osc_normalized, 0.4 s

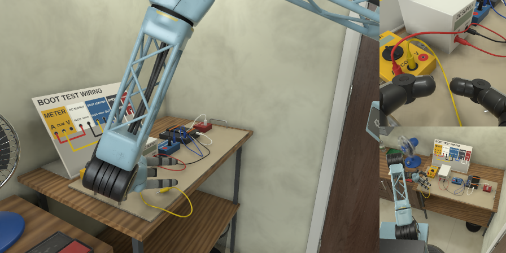R 793 -22 75, 30 -84 -46, -95 -33 -2, 16, tips 0 -21 158, 30 125 157, 0 19 160, -30 125 157. Base. Camera 449 605 452, 24 -92 -32, -97 -26 0

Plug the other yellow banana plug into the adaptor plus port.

[-0.172, -0.040, -0.029, 0.407, 0.069, -0.585, 0.78, 0.000, 0.000, 0.000, 0.000, 0.000, 0.000, 0.000, 0.000, 0.000, 0.000, 0.000, 0.000, 0.000, 0.000, 0.000]
